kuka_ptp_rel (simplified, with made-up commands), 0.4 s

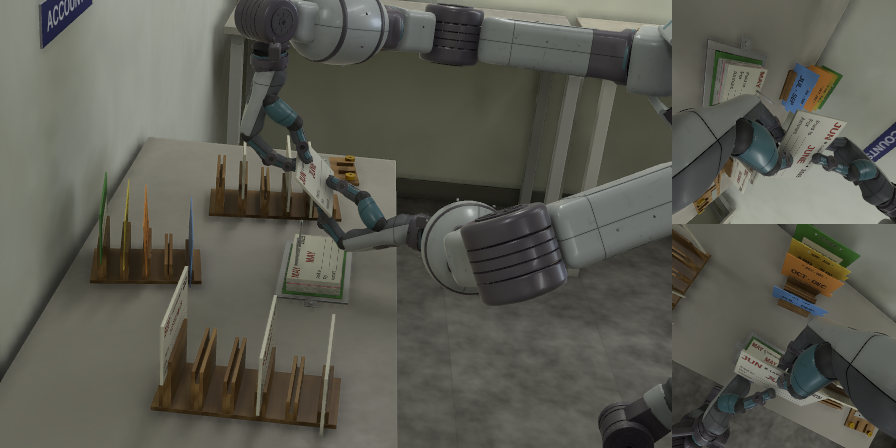R joints 116 22 -77 68 88 -105 46, 797 -54 218, -70 0 -71, 71 0 -70, 0, tips 19 48 152, 30 67 154, 8 66 154. L joints 109 33 -115 118 -28 -67 -90, 741 -59 162, 67 -55 49, -62 -6 79, 7, tips 22 -44 153, 30 -71 155, 6 -71 154. Torso joints 407. Base. Camera 710 1671 907, 1 -91 -42, -100 -5 8

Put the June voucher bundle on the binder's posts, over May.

L: GRIP(0.0)
L: SET_thumb({thumb_x 1.1, thumb_y -12.3, thumb_z -4.1})
L: SET_index({index_x 0.0, index_y 8.3, index_z -3.2})
L: SET_middle({middle_x 0.0, middle_y 4.0, middle_z -1.6})
